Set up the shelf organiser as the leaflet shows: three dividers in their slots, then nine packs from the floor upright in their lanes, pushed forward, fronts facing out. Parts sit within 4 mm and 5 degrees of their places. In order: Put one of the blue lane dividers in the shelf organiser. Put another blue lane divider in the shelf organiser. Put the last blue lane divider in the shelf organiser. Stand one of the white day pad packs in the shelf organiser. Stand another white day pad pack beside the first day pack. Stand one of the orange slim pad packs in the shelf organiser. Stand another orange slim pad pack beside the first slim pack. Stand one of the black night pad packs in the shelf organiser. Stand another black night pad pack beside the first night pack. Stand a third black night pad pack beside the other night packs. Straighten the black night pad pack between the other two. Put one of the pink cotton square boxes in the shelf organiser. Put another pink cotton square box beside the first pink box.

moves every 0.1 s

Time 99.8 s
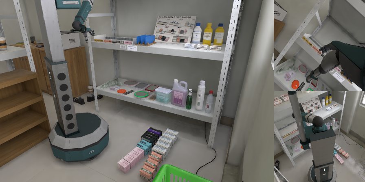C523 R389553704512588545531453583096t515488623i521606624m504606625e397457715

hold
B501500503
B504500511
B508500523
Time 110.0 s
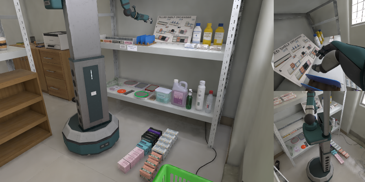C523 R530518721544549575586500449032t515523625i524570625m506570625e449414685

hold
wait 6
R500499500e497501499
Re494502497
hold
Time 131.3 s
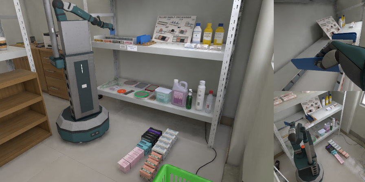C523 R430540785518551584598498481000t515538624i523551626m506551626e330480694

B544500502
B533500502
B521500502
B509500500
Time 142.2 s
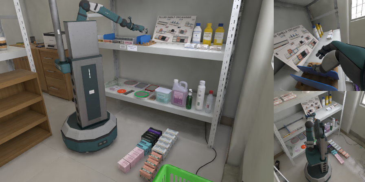C523 R519542728544550575586500449032t515523624i524570625m507571625e393484676

hold
R499503500
R498507499
R497512499
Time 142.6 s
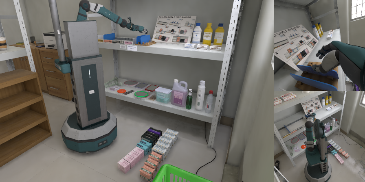C523 R518543728544550575586500450032t515523624i524570625m507571625e394484676

R496516499
R498519501
R499521502
R501520503
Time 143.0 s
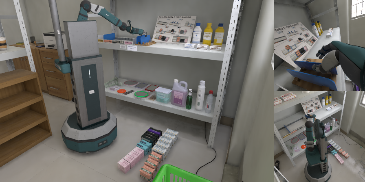C523 R517551728543550575586500450032t515523624i524570625m507571625e396485677

R501516503
R501511502500500500500
R501507501
hold
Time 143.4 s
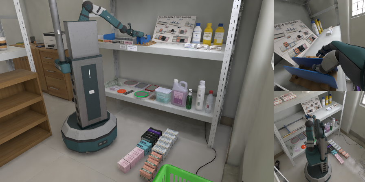C523 R518556729543550575587500450032t515523624i524570625m507571625e399486678

hold
Rt500504500i500495500m500495500
hold
Rt500504500i500495500m500495500
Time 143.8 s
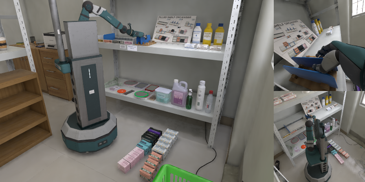C523 R518557729543550575587500450027t515525624i524567625m507567625e399486678

Rt500503500i500495500m500495500
Rt500503500i500495500m500495500
Rt500503500i500495500m500495500
Rt500503500i500495500m500495500
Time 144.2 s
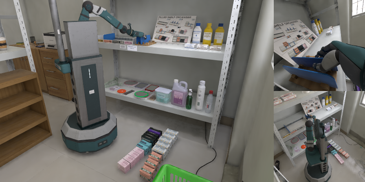C523 R518557729543550575587500450018t516529624i524561625m507562625e399486678

Rt499504500i500495500m500495500
Ri500495500m500495500
Rt500498500i500494500m500495500
Ri500494500m500495500
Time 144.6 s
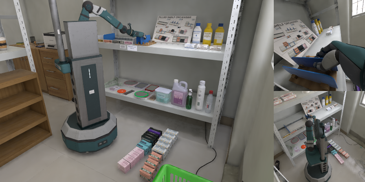C523 R518557729543550575587500450009t515532624i524555626m507556625e399486678

Ri500495500m500495500
Rt500505500i499499499m500499499
Rt500510498i499498498m499498498
Rt501515496i498497497m499496496
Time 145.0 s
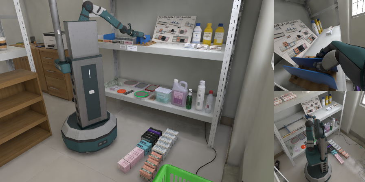C523 R518557729543550575587500450004t515533624i523552625m506553625e399486678

Ri499496498
Rt501509498i499495499m500495498
hold
Ri499495498
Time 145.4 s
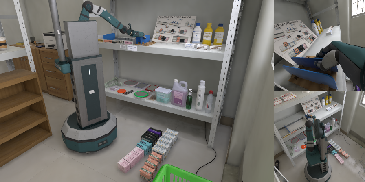C523 R518557729543550575587500450000t515537623i523551625m506552624e399486678

Rt501509497i499494498m499494498
Rt501510497
hold
hold
R499497501
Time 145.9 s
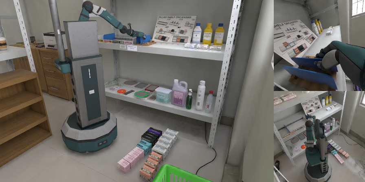C523 R518557729543550575587500450000t515537624i524550625m506552625e399486678

R499493501
R500486500
R500478500
R500469500
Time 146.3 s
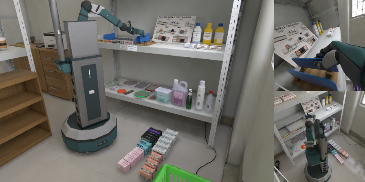C523 R518549729543550575587500450000t515537624i524550625m506551625e397485677

R499464500
R495461500500500500500
R488464499500499501500
R475473498500499502500
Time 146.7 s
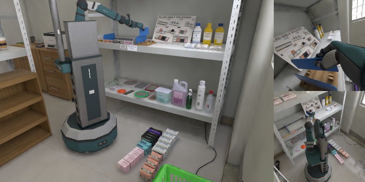C523 R514534728542550575587501450000t515537624i524550625m506551625e389482675

R463485497500498503500
R453498497500498503500
R449508496500497503500
R451514497499497502500
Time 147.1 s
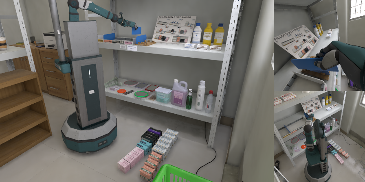C523 R494534726538552576588504453000t515537624i524550625m506551625e372479669

R457516498499497501500
R469514499
R480510500500498500500
R491505501
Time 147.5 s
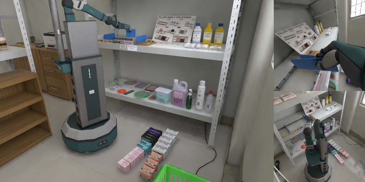C523 R483539725536552577589504455000t515537624i524550625m506551625e362479665

hold
R500500501500500501500
hold
Ri498494497m500496498
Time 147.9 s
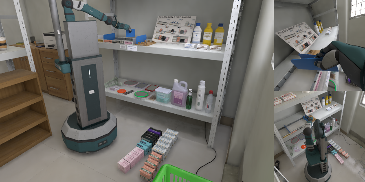C523 R482539725536553577589504455000t515537624i524550625m506551625e362479665

hold
B507500500
B519500501
R498500502 B533500503
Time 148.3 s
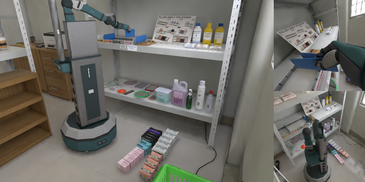C523 R479539730536553577589505456000t515537624i524550625m506551625e360479668

B544500505
B553500506
B559500506
B564501507
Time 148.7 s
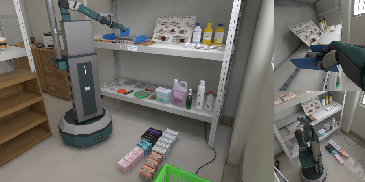C523 R464539750534553578590504457000t515537624i524550625m506551625e346479684

B564501507
B560500505
B554500503
B546500504
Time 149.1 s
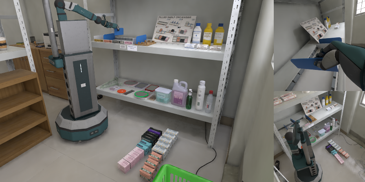C523 R447539771533553578591504458000t515537624i524550625m506551625e330479704

B535500504
B522500502
hold
hold
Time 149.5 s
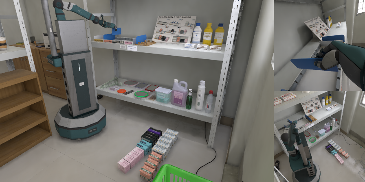C523 R442539778533553578591504459000t515537624i524550625m506551625e324479712

R501500499 B500500500
hold
hold
hold
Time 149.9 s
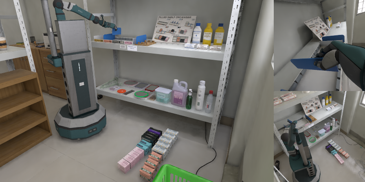C523 R442539778533553578591504459000t515537624i524550625m506551625e324479712

hold
hold
R504500498499500500500
R508500496498501500500
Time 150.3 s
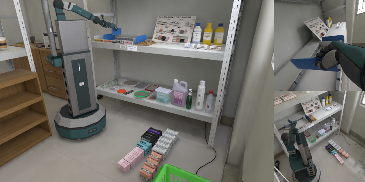C523 R443539777533554578591504459000t515537624i524550625m506551625e324479713

R511504495497501501500
R512508494497501501500
R510512495498501500500
R505515497
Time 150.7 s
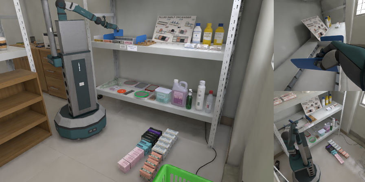C523 R447544775534557575590503457000t515537624i524550625m506551625e328479714

R501515499
R500514499
R500512500
R499509501
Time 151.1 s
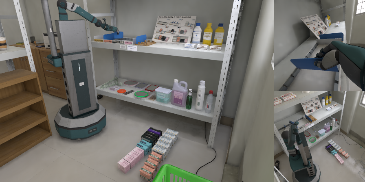C523 R447549775534556575590503457000t515537624i524550625m506551625e331479716

R497506502500500501500
R494505503
R492503504501499502500
R491501505501499502500
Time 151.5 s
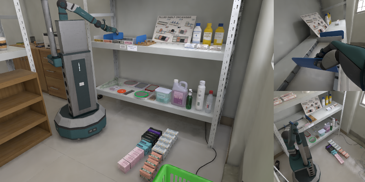C523 R445551776532557576591505458000t515537624i524550625m506551625e331479716

R493500504501499502500
R495500503
hold
hold
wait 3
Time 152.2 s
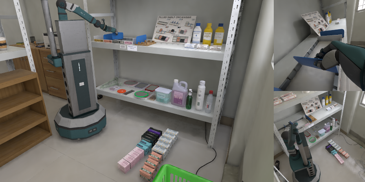C523 R443551777531557577591507459000t515537624i524550625m506551625e330479715

R500501501501500501500
R500502501
R500504501502501501500
R499506501503501501500
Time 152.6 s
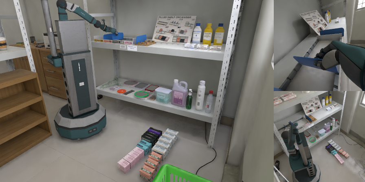C523 R443552777531555577590509458000t515537624i524550625m506551625e330479715

R499507500503501500500
R499508500503501499500
R500509499503501499500
R499510499503501499500
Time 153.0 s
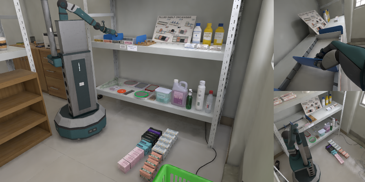C523 R442556777533552579589510456000t515537624i524550624m506551625e332479716

R499510500502501498500
R499508500502500498500
R499505500
R499503501501500500500
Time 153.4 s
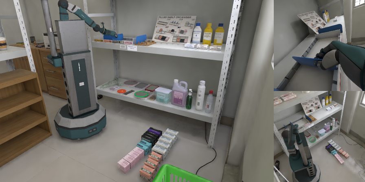C523 R442558777535549580589509456000t515537624i524550624m506551625e333479717

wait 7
Rt501506498i499497499m500498499
Rt500499500i500499500m500499500
Rt500498500i500502500m500502500
Rt500496500i500504500m500504500
Rt500489500i501513500m500514500
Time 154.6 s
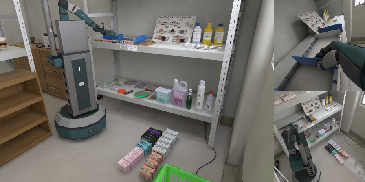C523 R442558777534549580589509456003t515535624i524552625m506554625e333479717

Rt500487501i500520500m500520500
Rt500491500i500517500m500514500
Rt500496500i499509500
Rt500499500
